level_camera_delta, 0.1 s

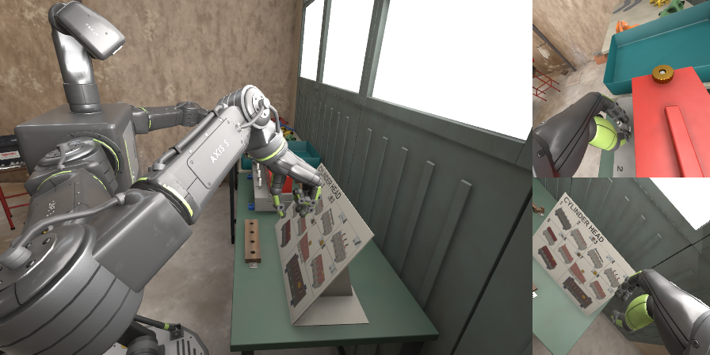R 60 267 452, -1 100 0, 94 1 34, 25, tips 15 27 124, 24 67 126, 6 67 125, -10 40 66, -21 39 60. L -32 481 1290, 26 97 2, 45 -11 -89, 13, tips 15 -31 125, 24 -60 125, 6 -59 126, -10 -41 66, -21 -40 59. Base. Camera 1403, 1 40 92, 100 -3 0

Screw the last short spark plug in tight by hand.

R500500500500500500501t500500500i500500500m500501500r500500500l500500500 L500500500505517500501t500502500i500504501m500499500l500500500 B500500500
